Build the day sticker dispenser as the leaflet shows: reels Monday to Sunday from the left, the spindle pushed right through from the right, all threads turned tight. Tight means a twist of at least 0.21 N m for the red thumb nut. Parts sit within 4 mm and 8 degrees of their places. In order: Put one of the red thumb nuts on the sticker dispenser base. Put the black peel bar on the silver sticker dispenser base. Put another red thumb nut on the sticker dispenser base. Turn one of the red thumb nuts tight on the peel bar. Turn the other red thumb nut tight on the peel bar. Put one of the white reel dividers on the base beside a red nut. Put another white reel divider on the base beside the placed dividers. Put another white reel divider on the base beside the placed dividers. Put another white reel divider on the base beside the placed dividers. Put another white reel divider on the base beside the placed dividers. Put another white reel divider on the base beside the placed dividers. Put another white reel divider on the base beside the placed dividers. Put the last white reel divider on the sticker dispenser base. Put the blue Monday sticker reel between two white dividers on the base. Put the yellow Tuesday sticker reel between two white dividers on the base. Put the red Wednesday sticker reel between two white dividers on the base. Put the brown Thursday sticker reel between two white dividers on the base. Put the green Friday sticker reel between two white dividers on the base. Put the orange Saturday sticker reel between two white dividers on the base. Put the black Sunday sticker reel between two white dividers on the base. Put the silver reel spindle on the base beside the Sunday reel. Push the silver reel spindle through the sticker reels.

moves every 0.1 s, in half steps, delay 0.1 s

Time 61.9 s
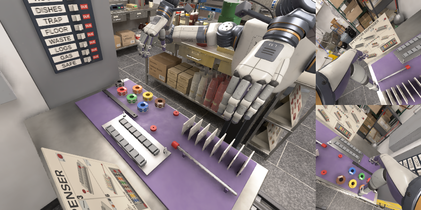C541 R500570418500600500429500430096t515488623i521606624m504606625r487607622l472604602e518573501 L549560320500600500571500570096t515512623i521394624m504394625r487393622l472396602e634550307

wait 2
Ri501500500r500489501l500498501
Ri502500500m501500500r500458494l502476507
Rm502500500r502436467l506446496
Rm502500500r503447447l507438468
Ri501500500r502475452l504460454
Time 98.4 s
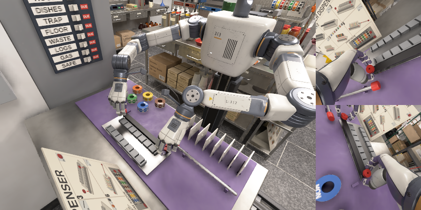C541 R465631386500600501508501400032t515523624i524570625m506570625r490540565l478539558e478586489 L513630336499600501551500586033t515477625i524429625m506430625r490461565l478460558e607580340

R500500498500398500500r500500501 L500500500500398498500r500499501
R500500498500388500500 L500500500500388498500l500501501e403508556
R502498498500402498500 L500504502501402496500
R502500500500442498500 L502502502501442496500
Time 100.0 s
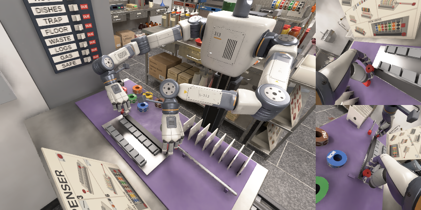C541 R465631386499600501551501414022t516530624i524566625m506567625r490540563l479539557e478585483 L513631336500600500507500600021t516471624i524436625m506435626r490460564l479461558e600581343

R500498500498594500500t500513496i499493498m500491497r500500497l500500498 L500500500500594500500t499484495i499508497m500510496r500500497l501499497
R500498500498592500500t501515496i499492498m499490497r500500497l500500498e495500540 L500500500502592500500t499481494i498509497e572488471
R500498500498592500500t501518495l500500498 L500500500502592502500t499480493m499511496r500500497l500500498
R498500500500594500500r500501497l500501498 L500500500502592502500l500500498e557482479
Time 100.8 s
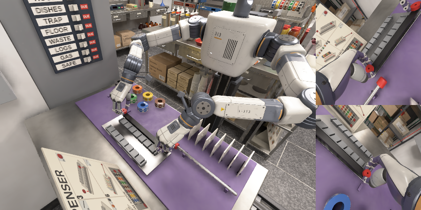C541 R465631386500600500433500426021t516529624i524565625m506566625r490541557l479540552e478587487 L514631336500600500598500522021t516471624i523436625m505435625r491459558l479460553e620576335

R498498500500586500500t500513496i498495498m499492497 L500498498502584500500r499499499
R498498500500584502500l500501499 L498498500500584502500
R498498500500588502500r499501499e523506425 L498498498502588502500
R498498502500598500500 L498498498502598500500t498480494r500499499l500499500
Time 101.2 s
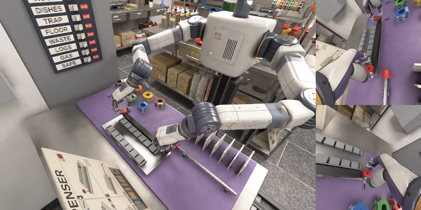C541 R465631386500600500403500475021t516529624i523565625m506566625r490542556l478541551e482590474 L514631336500600500594500465021t516471624i523436625m505435625r490459557l479459551e615579337

R498498502502588500500 L498498500502590500500
R498500502502552500500 L498498502502554502500
Rt499515496r500501500
Rt500517495i499494498m500492497
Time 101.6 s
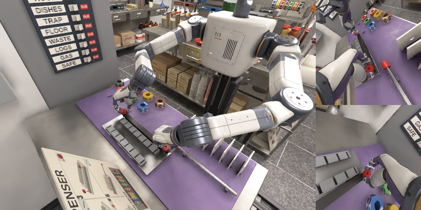C541 R465631386500600500403500523021t516528624i523565625m506565625r490542556l478542551e486591463 L514631336499600501566501425021t516471624i523436625m506436625r490458556l478458551e604580341

R499498504500500500500t500519494i499493498m500491496
Rt500520494i499492498 Lt497480493r500499499
Rt500517495i499493498m500492497 Lt497483495i500507498m500509497
R499498504500496500500t500507498i500497499m500497499 L498498500500496498500t499493498i500503499m500504499r500499500
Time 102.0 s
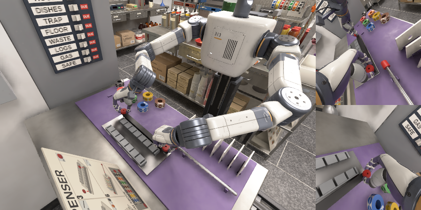C541 R465631386500600500403500524021t516529624i523564625m506565625r490543556l478542551e487591463 L514631336499600501566501425021t516471624i523436625m506435625r490457556l478458551e604580341

R498498502500490500500t500499500i500501500m500501500 L498498500500492498500t500501500i500499500m500499500r500501500
R498498502500474500500t500497500i500503500m500503500 L498498500500474500500t500503500i499497500m500497500
R500500502500454500500t499497500i500504500m500504500e479490542 L498500500500454500500t500504500i499495500m500495500
R500500502502432500500i500503500 L500500502500434500500t500503500
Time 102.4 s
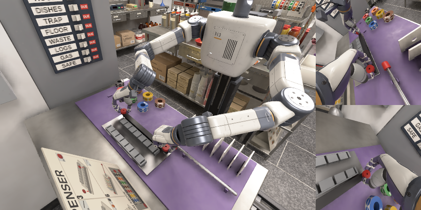C541 R465630386500600500400500509028t517524624i524567625m506568625r490543556l478542551e485590467 L513631336500600500577501437027t516475625i523433625m506433626r490458556l478458551e608581339

R500500502502416500500i500501500 L500500502500420498500i500497500
R502502502500410498500 L500500502500412500500t500501500r500500503l500500502
R502502502500410498500 L500500500500412500500r500501504l501502505
R502502500498410498500t500499500i500501500m500501500r500499502l500499501e482486570 L500500502500414502500r500502508l500501503e525490491
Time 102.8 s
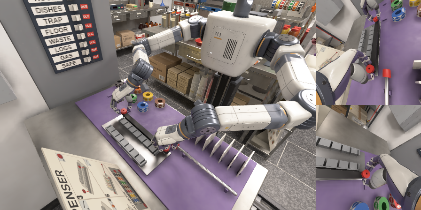C541 R464630386500600501411500454030t515524624i524568625m506569625r490543556l478542551e480589481 L514631336500600500599500489032t516477625i523430625m506430626r490458558l478459553e619578336

R502500500498410500500r500499504l501498505 L500498500500414500500t499500500l501502505
R504500499498406498500i500502500l500499504 L500500500500408500500l500501504
R504500499500402498500r500498506l500499503e489476539 L498498498500404500500r500500502
R500500500498402498500r500499505l501498503 L498500500500404500500r500500502
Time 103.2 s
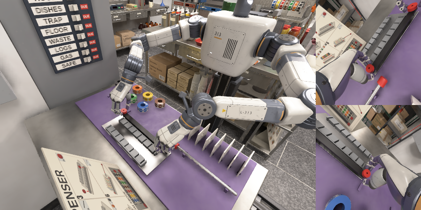C541 R465631386500600502455501411032t515523624i524570625m506570625r490541561l478540555e477585490 L514631336500600501588500548032t515477625i523430625m506430626r490460565l478461558e618578336

R500498500498406500500r500499505l501498503 L498500498500406500500m501500500l500500501
R502498500498408498500r500500502 L498500500498408500500
R502498498498404498500i500500501r500500502l500500502 L500500498498406498500e424506530
R500500498498402498500 L500502500500402498500
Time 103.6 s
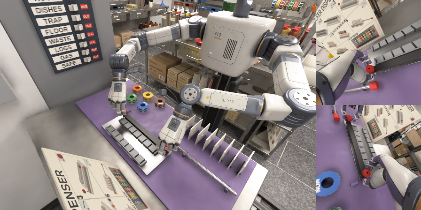C541 R465630386500600501517501402032t515523624i524570625m506570625r490540565l479538558e477584488 L514630336498600500542500591032t515477625i523430625m507430626r490460566l478461559e607580340

R500502498498398498500 L500502500502396498500
R500502500500388500500l500501501 L500502500502388498500e403508556
R502500500500406500500 L500502500501406496500
R502496498498446500500 L500500502499446496500
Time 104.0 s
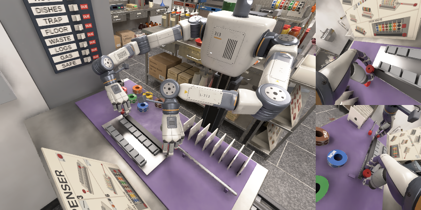C541 R465631386500600500572500431032t515523624i524570626m506570625r490540566l478539559e480584476 L513631336498600500481500598032t515477625i523430625m507430626r490460566l478461559e594582347

hold
hold
hold
R500504500t500506500i500494500m500494500 Lt500493500i501505501m500506500
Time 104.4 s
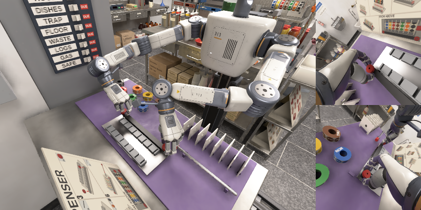C541 R465630386500600499581500442032t515523624i524570626m506570625r490540566l478539560e482582468 L514630336500600500467500594032t515477625i523430625m507430626r490460566l478461559e588582351

R500504500502502500500t500511500m500489500 L502502498t500489500i501510501
R500504502502504500500i500493499 L502500498500504500500t500494500i500510500m500506500
R500500502500510500500t500501500i500498500m500499500 L502500500500512500500t500498499i500503499m500502499
R500502502500528500500t501508497i499495498m500497497r500500499l501500499 L500500500500530500500t501490497i499504498m499505498r500500499l501500499
